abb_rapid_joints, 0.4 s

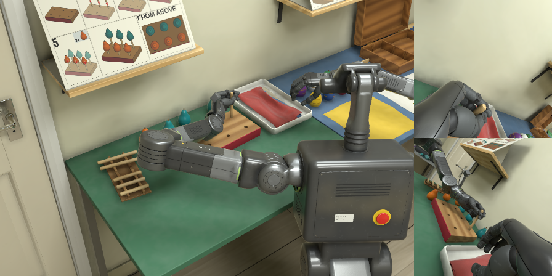R joints 112 34 -86 96 130 -36 -38, 542 54 127, 6 49 -87, 10 86 50, 26, tips 15 26 125, 21 67 126, 4 68 125, -12 68 122, -27 69 109. L joints -4 102 4 125 139 23 40, 567 277 130, 54 -84 -10, -84 -54 0, 0, tips 16 -53 118, 23 -52 124, 5 -44 120, -10 -42 57, -22 -42 51. Torso joints 108. Base. Camera -871 430 1083, 78 -2 -62, -3 -100 0
T_ROB_R: MoveAbsJ [112.2,34.1,-86.4,95.7,129.5,-35.8,-37.8], vmax, fine, tool0;
T_ROB_R: g_MoveTo 26.5;
T_ROB_R: Set_thumb [15.1,26.0,124.8];
T_ROB_R: Set_index [20.9,67.4,125.6];
T_ROB_R: Set_middle [4.0,67.6,125.5];
T_ROB_R: Set_ring [-12.5,68.2,121.9];
T_ROB_R: Set_little [-27.4,69.4,109.0];
T_ROB_L: MoveAbsJ [-4.2,101.5,4.3,125.2,139.3,23.4,39.9], vmax, fine, tool0;
T_ROB_L: g_MoveTo 0.0;
T_ROB_L: Set_thumb [15.6,-52.9,118.3];
T_ROB_L: Set_index [23.5,-51.5,124.4];
T_ROB_L: Set_middle [4.5,-43.9,119.6];
T_ROB_L: Set_ring [-10.4,-41.9,56.5];
T_ROB_L: Set_little [-21.9,-41.9,51.2];
Set_torso [107.6];
Set_base [0.0,0.0,0.0];

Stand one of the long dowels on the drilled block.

T_ROB_R: MoveAbsJ [112.3,34.0,-86.4,95.7,129.5,-35.8,-37.7], vmax, fine, tool0;
T_ROB_R: g_MoveTo 26.9;
T_ROB_R: Set_index [20.9,68.1,125.5];
T_ROB_R: Set_middle [4.3,67.1,125.3];
T_ROB_R: Set_ring [-12.3,67.7,121.7];
T_ROB_R: Set_little [-27.5,69.5,108.9];
T_ROB_L: MoveAbsJ [-5.3,100.6,4.6,124.9,138.3,23.4,40.0], vmax, fine, tool0;
T_ROB_L: Set_thumb [20.2,-72.9,105.6];
T_ROB_L: Set_index [18.7,-32.3,114.7];
T_ROB_L: Set_middle [4.9,-39.0,117.4];
T_ROB_L: Set_ring [-10.6,-42.1,56.5];
T_ROB_L: Set_little [-21.6,-41.9,50.9];
Set_base [0.0,0.1,0.0];
